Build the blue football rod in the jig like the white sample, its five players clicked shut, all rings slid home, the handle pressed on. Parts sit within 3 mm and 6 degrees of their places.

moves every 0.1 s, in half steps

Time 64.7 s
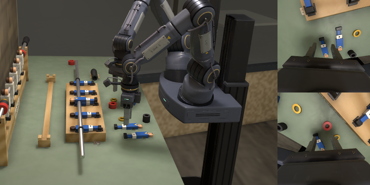C522 R488676680499600500418500558050e515566733 L498677610499600500513501599050e556565613

R583532551502452499500 L573530502500442497500
R561532538500464497500 L553530502500458497500
R535526522500480497500 L528524502500476500500
R516518513500492500500 L514516502500490500500
R506510505500498500500 L505508504
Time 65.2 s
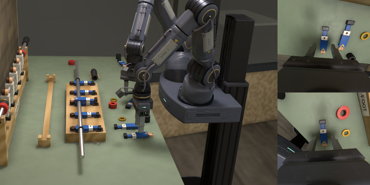C522 R502684689500600500405500532050e516564735 L510685610500600500479500598050e559564614

hold
L501498502
hold
L501500502
R501506502 L498504501
R501514502 L497512502
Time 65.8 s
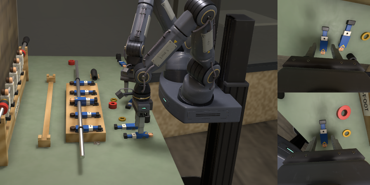C522 R502685688500600500405500532050e516564735 L510685610500600500479500598050e558565614

R501526502 L497524502498502501500
R501534502500502500500 L497532502
R501532502 L498528501
R501520502 L501520502
R502508503
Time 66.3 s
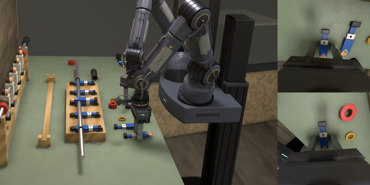C522 R502692688500600500406500533050e513568730 L509693610500600499480501598050e552568611

hold
L501498502
R503500500498500501460 L501498502500500500460
R503500500498500501460 L501498502500500500460
R501498502500500500460 L501498502500500500460
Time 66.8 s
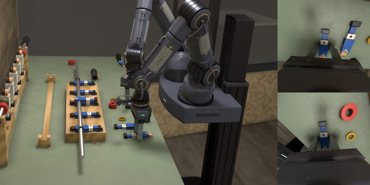C522 R502693688500600500406500533040e514568729 L509693610500600499480501598045e552568611

R501498502500500500460 L501498502500500500460
L501500502500500500469
hold
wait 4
R501492502 L501488502
R500482503 L500476503500502500500
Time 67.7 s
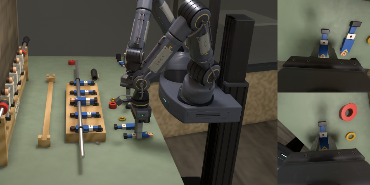C522 R502692688500600500406500533029e514568730 L509692610500600500480500598029e553568611

R496470505500496500500 L493464505500512500500
R493460507500490500500 L489456508500524500500
R480458514500480500500 L477456512500542500500
R468460518500468500500 L466460514500560500500
R455466522500458500500 L457468516500570500500
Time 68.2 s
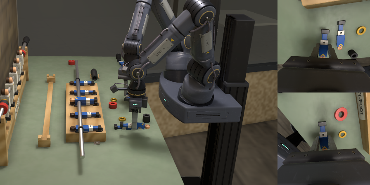C522 R498683690500600500402500519029e514564739 L504682612500600500510500599029e557565613

R447470526500450500500 L454474518500578500500
R444474528500446500500 L454476518501580502500
R442474529500444500500 L454474518501582502500
R445476529498444501500 L455476520500580500500
R443476531498444501500 L452476519498582501500e480520482
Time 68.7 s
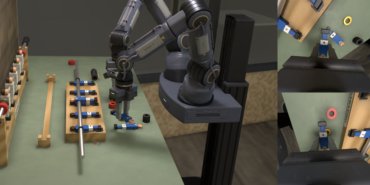C522 R484676697501600500403501475029e508566752 L493676615500600500569500572029e553568611

R443476531501444502500 L452478519498582501500
R442478529501444502500 L454480518500582500500
R442484529500442500500 L454484518500582500500
R442488529500444500500 L454488518501580502500
R444492528500444500500 L454494518501580502500
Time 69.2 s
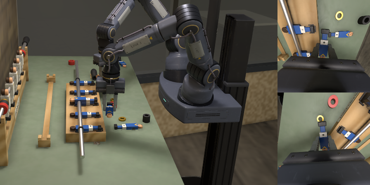C522 R468671704501600500429500430029e502571761 L480671620500600500600500505029e546574607

R445496527498444501500 L454496518500580500500
R445498529498444501500 L454498518500582500500
R443498531500444500500 L454498518498582501500
R442498529500442500500 L454498518500582503500
R444498528500444500500 L454496518500580500500e460542492
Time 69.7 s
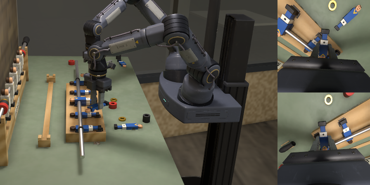C522 R451670712501600500478500402029e496578767 L465670625500600500571500430029e536583604

R450502526501450502500 L456500517500576500500
R455506522500454503500 L460504516500572500500
R467512519498464501500 L468510513501558502500
R478516513500476500500 L477514512501544502500
R490516507500488500500 L489516505498524501500
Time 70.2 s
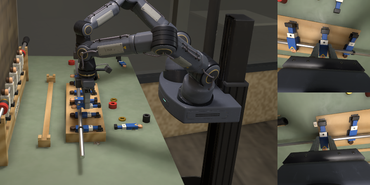C522 R440672717501600500513500401029e491584770 L456672628500600501524501403029e527592604

R498512501 L497512502498510501500
L501508502
hold
L503498500500500500500
hold
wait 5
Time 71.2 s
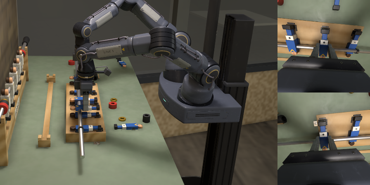C522 R439675718501600500516500401029e490585770 L455675629500600500516500401029e526593604

R503504500502500499500 L500506500
R502510499 L499512498
R502510499502500499500 L499514498
R503510500 L500510500
R503508500 L501510502
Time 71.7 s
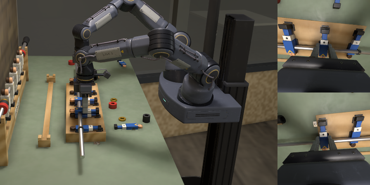C522 R440677717502600501516501401029e489587769 L454677628500600500516500401029e525595604

R503508500 L504508502
L501506502
R501502502
hold
hold
L503506500502500499500
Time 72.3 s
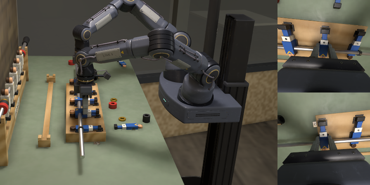C522 R440678717501600501516501401029e489587769 L454678629500600500516500401029e524595604

L504514499
L506520501502500496500
L507526500500500493500
L507532500501500492500
L509536499
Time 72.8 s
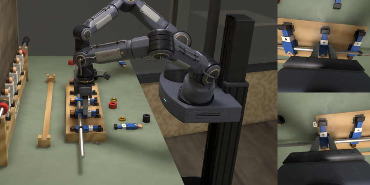C522 R440678717501600501516500401029e488587769 L454679629501600501516501401029e524596604

L509538499503500493500
hold
hold
R503508500500500497500 L507528500500500497500
R504514502501500494500 L504518499500500500500
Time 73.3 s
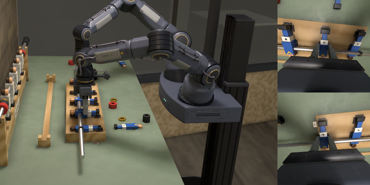C522 R440678717501600500516500401029e488587769 L454679629502600501516501401029e523596604

R507520503 L503510500500502503500
R507526503503500493500 L500502500500502503513
R508532504
R509538506503500493500 L500502500500500503500
hold
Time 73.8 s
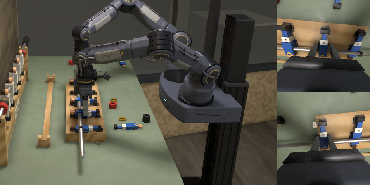C522 R440678717503600501516501401029e488588768 L454679629501600501516501401042e524596604

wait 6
L498498501
hold
hold
hold
R508528504500500497500
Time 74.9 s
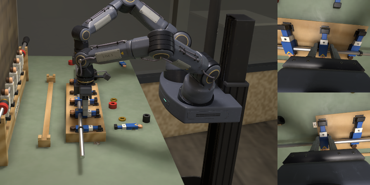C522 R440678717503600501516501401029e488588768 L454679628500600501516501401042e524596604

R505518504500500500500
R504510502
R501502502500500503513
hold
hold
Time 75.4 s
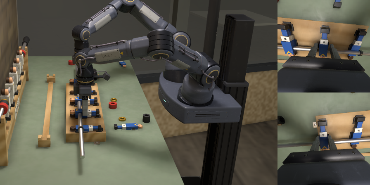C522 R440678717503600501516500401029e488588768 L454679628500600501516501401042e524596604

R501502502
hold
hold
hold
hold
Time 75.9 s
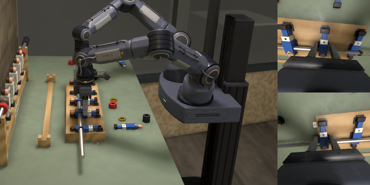C522 R440679717502600501516500401042e488587769 L454679628500600501516501401042e524595604

R503488500 L501494502
R502474503 L501486502
R505460511500504500500 L501474502
R511454526500508500508 L503466500500500500508
R523460553500516500500 L506460501
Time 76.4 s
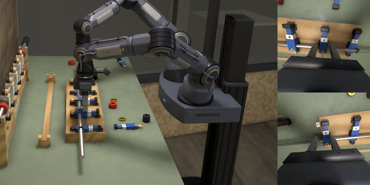C522 R441670721502600501512500401042e492583771 L454673628500600501516501401042e525593604

R530474580500526500500 L511458502e512486499
R539492607498536501500 L524466503e521484495
R547508621500540503500 L537476501e529480492
R552514632500544500500 L553488499
R550514629500544500500 L563494499498500501500
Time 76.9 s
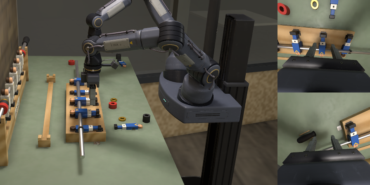C522 R452670751501600500477500403050e507573787 L463667628500600501516501401050e533587603

R551516633500544500500 L570502499
R551514630500542500500 L569504500
R550514629502544499500 L566510500
R548514630503544500500 L563518499
R551516633501544502500 L565526498
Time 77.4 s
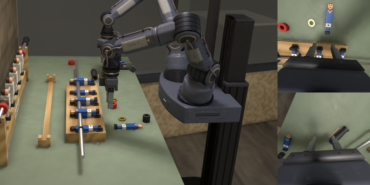C522 R464674783501600500443500418050e524567796 L479669628500600500516500401050e546579601

R551516630501542502500 L563530499
R551514633502544499500 L563532499
R547514628502544499500 L559532500
R547516624501542502500 L552532500
R546520620501540502500 L544534500e514502492
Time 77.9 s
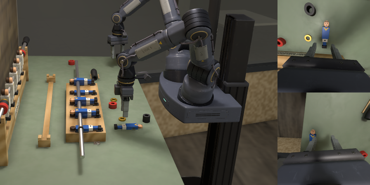C522 R478679821500600500414500450050e532566802 L496679628500600500516500401050e554576601

R538522595501530502500 L530530498e503508490
R527524569502522499500 L517526500500498500500e496510491
R516522540502514499500 L509520499
R508518519 L504514499
R503508505
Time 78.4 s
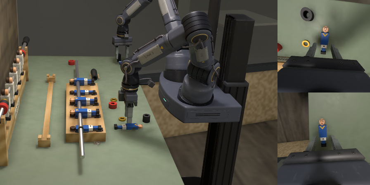C522 R483684834500600500407500463050e532570807 L499684628500600500517500401050e554578599

hold
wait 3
L502500499
R500498497 L503500498
hold
hold
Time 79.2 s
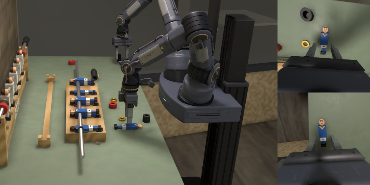C522 R483684834500600501407500463050e531570807 L499684628500600500517500401050e554578599

hold
R504504499500502500500 L502506499
R506512501 L502516499
R506526501498502501500 L500528497
R506534501498502501500 L502534496
R504532499 L502530499
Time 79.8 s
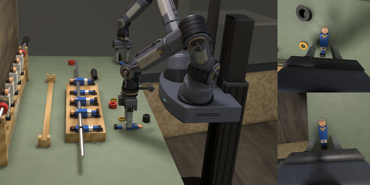C522 R484688834500600500407500464050e530573809 L499689628500600500517500401050e551581597

R502520499 L502520499
R502510499 L502510499
hold
hold
R503498500500500500460 L503500500500498500460
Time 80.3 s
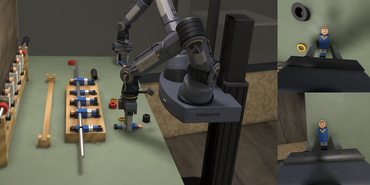C522 R484693834500600500407500464050e528574810 L499693627500600500517500401050e550583597

R503498500500500500460 L503500500500498500460
R500498500501500502460 L503500500500500500460
R500498500501500502460 L502498499
L502498499500500500460
L502498499500500500470
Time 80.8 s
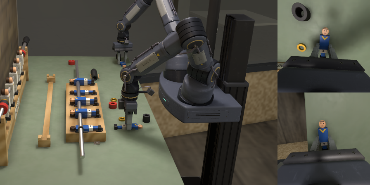C522 R484692834500600500407500464029e528574810 L499693627500600500517500401029e550583597

hold
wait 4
R502488499 L500490500
R501476494500502500500 L500478500500498500500
R498462480500508500500 L497462495500488500500
R491452460500514500500 L491452491500476500500
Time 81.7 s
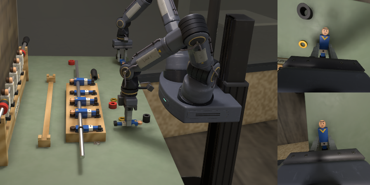C522 R483688832500600500406500467029e530571807 L498688627500600500521500402029e552580598

R483448431500524500500 L482448486500458500500
R477448406499532498500 L476450480500442500500
R470454386499538498500 L471454476500430500500
R470460379500542500500 L468460476500424500500
R468460373498544501500 L465460476500420500500
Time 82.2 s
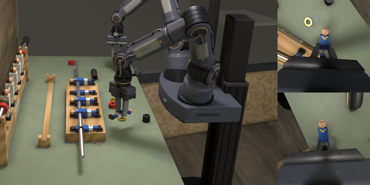C522 R475675804500600501400500500029e532563796 L490675621500600500574500433029e554574603

R468462373498544501500 L467460474498422501500e495494511
R467462374500546500500 L468460476498422501500
R467462374500546500500 L468462476500420500500
R467464374498546501500 L467466474500420500500
R467470371498546501500 L465472476500420500500
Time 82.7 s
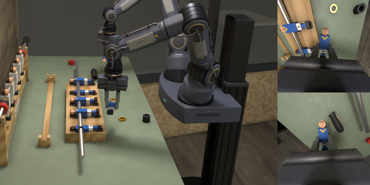C522 R466665770499600501408499540029e529561788 L481665615500600500600500499029e552572606

R468482373499544498500 L467482477500422500500
R466492370499546498500 L467492474500420500500
R466502372498546501500 L467502474500420500500
R467508371498546501500 L468510476500422500500
R467512371498546501500 L468512476498422501500
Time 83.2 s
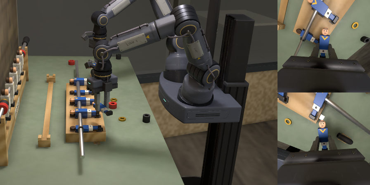C522 R457665734500600500433500574029e514564774 L472665608501600501574499567029e544574608

R467514371498546501500 L468514476498420501500
R467514371498546501500 L467512477500420500500e464522498
R466514370500546500500 L467514477500420500500e464524498
R467516374501544502500 L468516476500422500500
R470518386500542503500 L471518479498428501500
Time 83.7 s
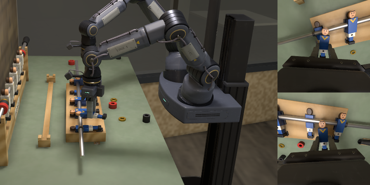C522 R448669700500600501468499595029e500573750 L463670601500600501511499599029e535579608

R478522407498534501500 L477520485498442501500
R482524434498524501500 L483520490498460501500
R490520465498514501500 L492518496500478500500
R497514485 L497514500500490500500
R500506500
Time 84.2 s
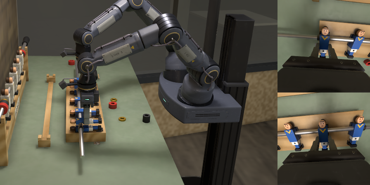C522 R444674687500600500483500599029e496581736 L459675599500600500484500599029e530583609

R501502502 L502502503
hold
hold
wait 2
R502498506 L502496503
hold
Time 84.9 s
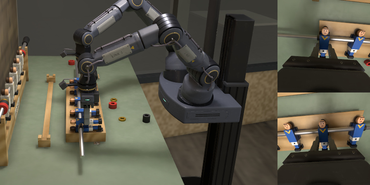C522 R444675687500600500483500599029e496581736 L459675599500600500484500599029e530583609

hold
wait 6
R502506503500502500500 L501504504500498500500
R502512503 L500510503
R502512503 L501510502
R501510502 L501508502500500503500
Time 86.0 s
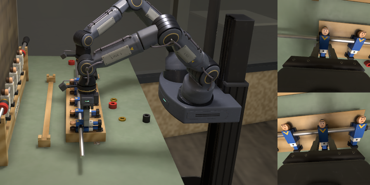C522 R444677688500600500484500599029e495582736 L459677599500600500484500599029e529584609

R501508502 L502508503
R502508503 L501506502
L501504502
hold
hold
L504506502500500497500
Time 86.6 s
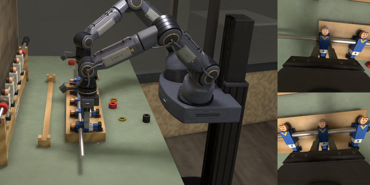C522 R444678688500600500484500599029e495583736 L459679599499600500484500599029e529584609

L505512504
L507520503501500494500
L508526504
L510534503503500493500
L511538505501500492500
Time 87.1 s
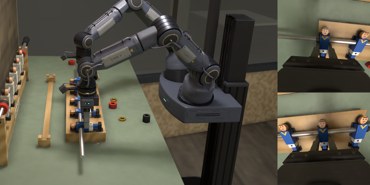C522 R444678688500600500484500599029e494583736 L459679599500600500483500599029e528585609

hold
L511538505503500493500
hold
hold
R501508502500500497500 L510528503502500496500
R502514503502500496500 L507518503502500499500
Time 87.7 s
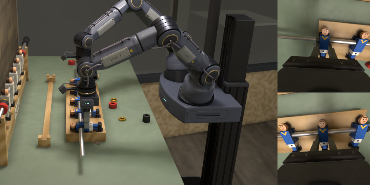C522 R444678688500600500484500599029e494583736 L459679599501600500483500599029e528585609

R505522504502500496500 L504508502500500500500
R506530505502500496500 L502502503500500503513
R506536505503500493500 L502500503
R507540507503500493500
hold
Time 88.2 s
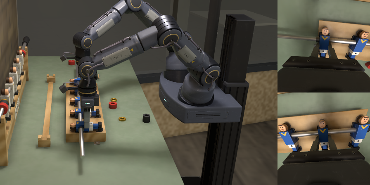C522 R444679688502600501484500599029e494584735 L459679599500600500483500599029e528585609

R507542507
hold
hold
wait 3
L498498501
L497498500
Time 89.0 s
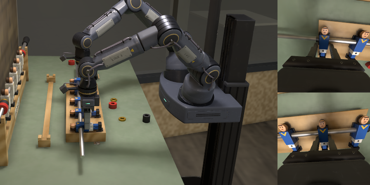C522 R444679688502600501484500599029e493584735 L459679599500600500483500599042e528585609

L497500500
hold
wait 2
R506530505502500499500
R503520505
R502510503501500502500e496502505
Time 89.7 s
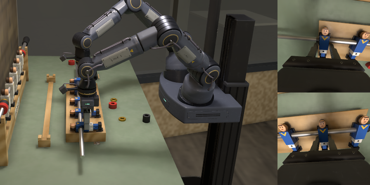C522 R444679688502600501484500599029e494584735 L459679599500600500483500599042e528585609

R501502502500500503513
R501500502 L500496503
hold
hold
R501500502500500503500
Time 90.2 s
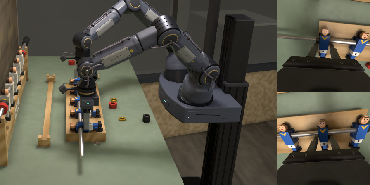C522 R444679688502600501484499599042e493584736 L459679599500600500483500599042e528585609

hold
hold
hold
R501490502 L501490502
R502478503500502500500 L502478503
R511464505499508496500 L506462505500496497500
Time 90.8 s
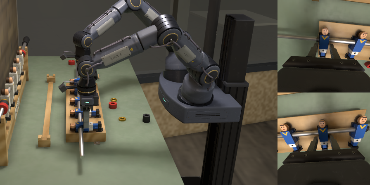C522 R444677688501600501485499599042e494583737 L459677599500600500483500599042e529583609

R519458506499518491510 L511452512501490494510
R530454511500532486500 L521452527502476489500
R542458514499544478500 L535462542504462482500e504488512
R552462514497556472500 L547478555510448476500e500494510
R558470513494562467500 L555494567515438472500
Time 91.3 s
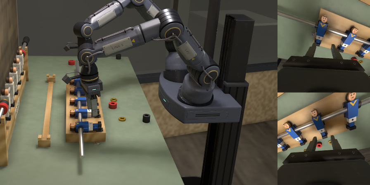C522 R452667690514599498511500599047e498578741 L464667605510599504463500593052e531579612

R560476511490566468500 L557500577519432472500
R557486511485564472500 L555504577523432474500
R556502509480566472500 L554510579528432477500
R553520509479564473500 L551518579530432481500
R552536507477564477500 L548526578533432484500
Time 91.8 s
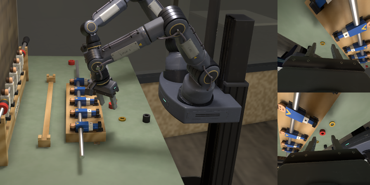C522 R468665692532589467571500570052e501572754 L480669627520590539412499548052e535576612

R549546507474564481500 L546532575532432487500
R545552507472562485500 L541534571531434492500
R541554510472558488500 L539536568532438497500
R531550510478546493500 L531536554524450500500
R522544507485532496500 L522536538518464502500
